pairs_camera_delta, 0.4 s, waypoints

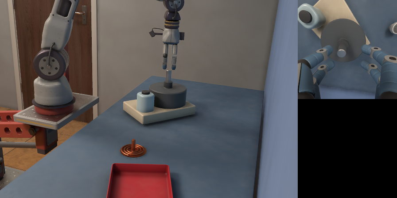R 85 -147 1410, -4 94 35, 7 -34 94, 56, tips 19 -36 147, 18 36 146, -18 36 147, -18 -36 147. Camera 551, 4 -94 -34

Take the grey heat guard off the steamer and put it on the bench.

position x=-6 y=+78 z=+14 rotation rx=-0.4 ry=-1.0 rz=+0.0 grip=+1 thumb thumb_x=+0 thumb_y=+1 thumb_z=+0 index index_x=+0 index_y=-1 index_z=+0 middle middle_x=+0 middle_y=-1 middle_z=+0 ring ring_x=+0 ring_y=+1 ring_z=+0
